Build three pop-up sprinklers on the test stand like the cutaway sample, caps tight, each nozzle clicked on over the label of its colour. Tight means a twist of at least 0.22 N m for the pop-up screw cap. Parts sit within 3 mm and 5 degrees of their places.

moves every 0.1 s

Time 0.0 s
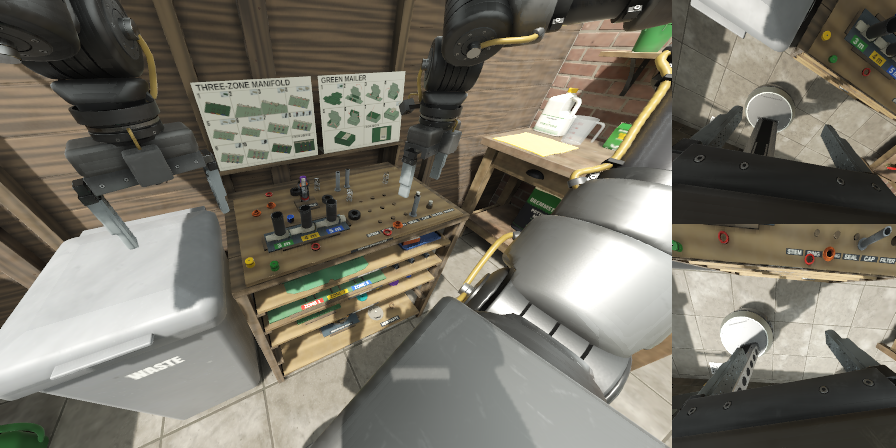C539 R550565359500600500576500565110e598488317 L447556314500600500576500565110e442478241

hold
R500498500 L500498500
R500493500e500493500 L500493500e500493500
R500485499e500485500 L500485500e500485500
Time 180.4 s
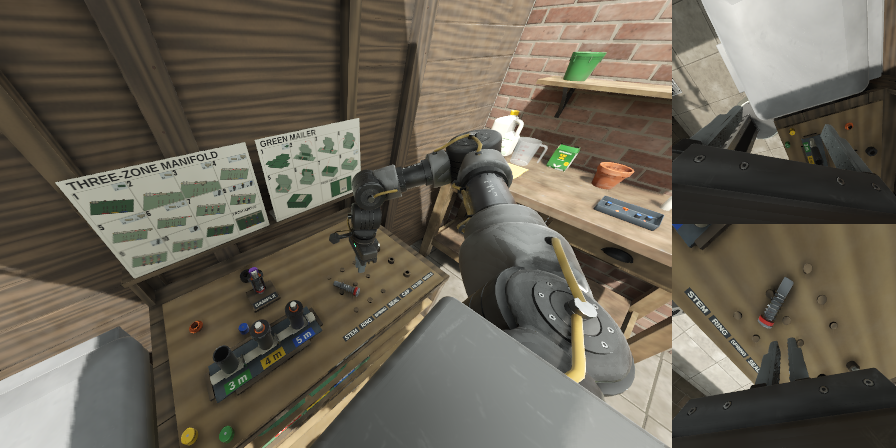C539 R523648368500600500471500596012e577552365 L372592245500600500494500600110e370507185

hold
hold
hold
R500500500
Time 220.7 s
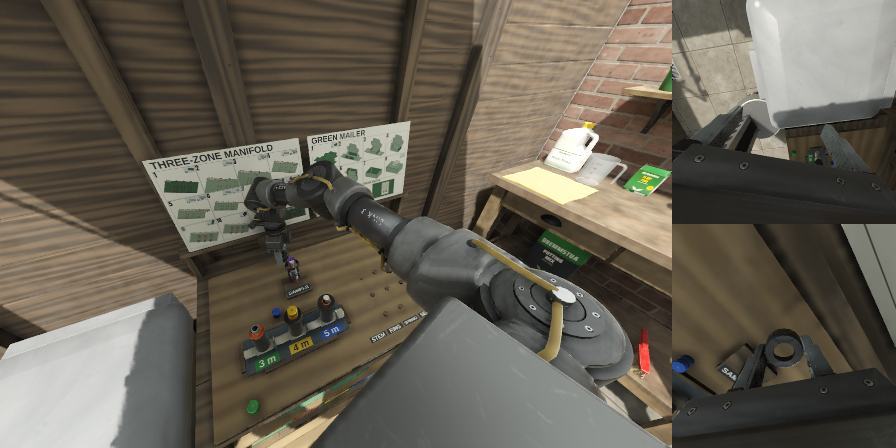C539 R454657391500600500498500600048e499563355 L372592245500600500494500600110e370507185

R500447493499481500500
R500449489500477499500
R501453482500471499500e512456502
R501459476499467500500e513457500
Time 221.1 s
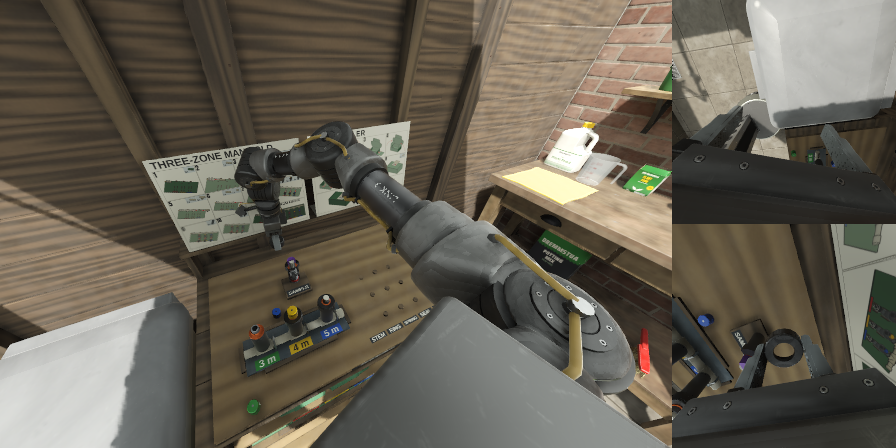C539 R454635387500600500465500594047e505545358 L372592245500600500494500600110e370507185

R501469468499464500500
R501479463500463500500
R500488460500463500500
R500494456499463500500
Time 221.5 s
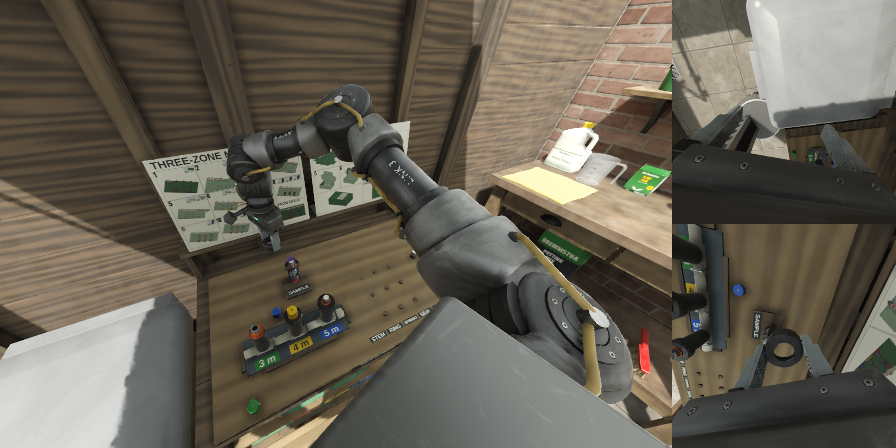C539 R454625372500600500421500561047e510532357 L372592245500600500494500600110e370507185

R500500453499463499500
R500502452500463500500e495487493
R500504451500463500500
R501505450499463500500
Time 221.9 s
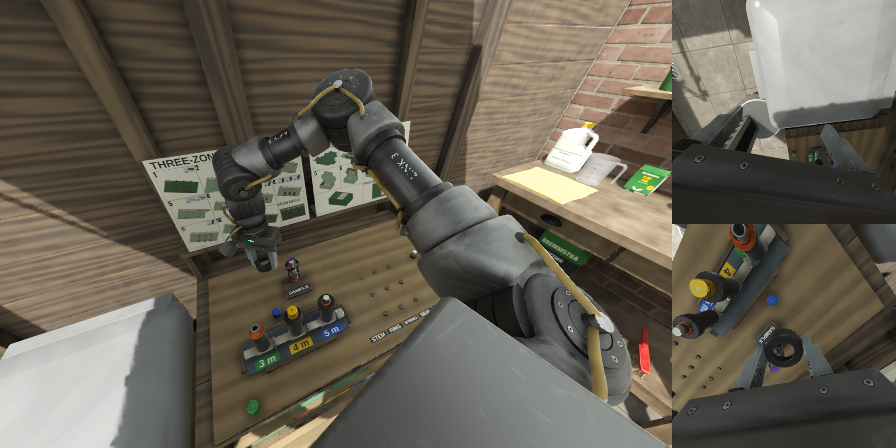C539 R454626351500600501401500510047e508527355 L372592245500600500494500600110e370507185

R501506452499463500500
R500507454500463500500
R500507458500464500500e482495487
R500508460499463500500e481496486
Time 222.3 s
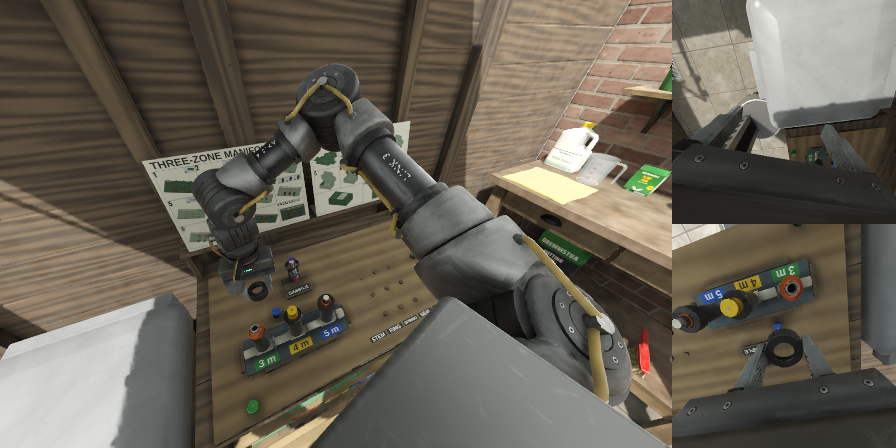C539 R454629331500600500410500456047e502525350 L372592245500600500494500600110e370507185

R500508465500463500500
R501508470500463500500
R501508477500464500500
R501508485499466500500
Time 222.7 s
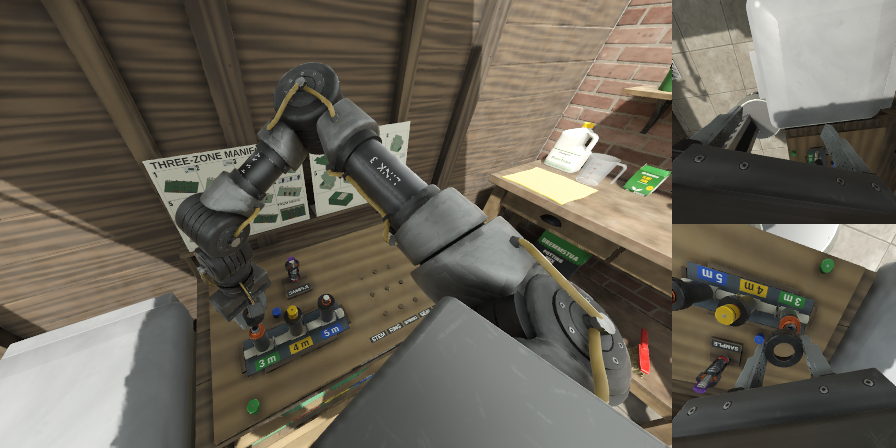C539 R454632318500600501446501416047e495525345 L372592245500600500494500600110e370507185

R500506492499473500500
R500504496500481500500
R500502498500490500500
hold
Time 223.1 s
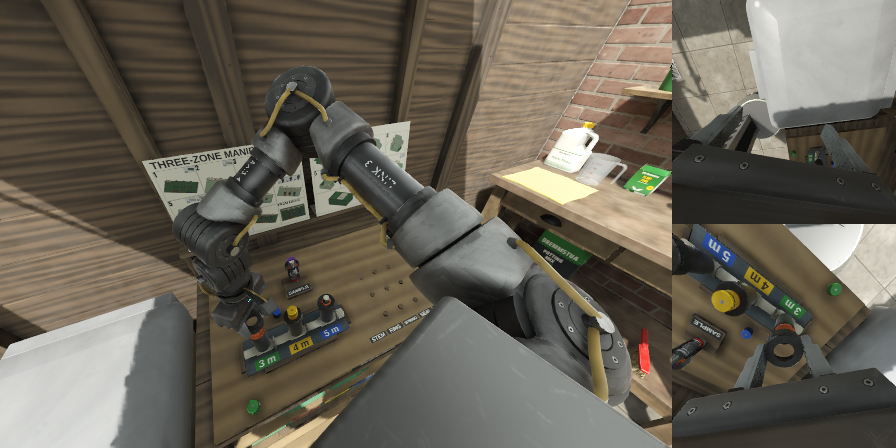C539 R454634316500600500474500404047e493525344 L372592245500600500494500600110e370507185

hold
hold
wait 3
R500510500e495505498
R500521500
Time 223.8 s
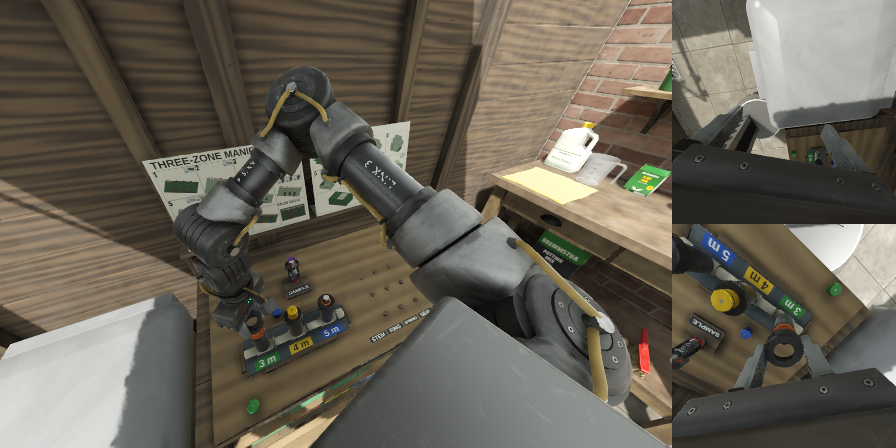C539 R454636316500600500474500404047e492526344 L372592245500600500494500600110e370507185

R500525500
R500522501
R500513501
R501506500
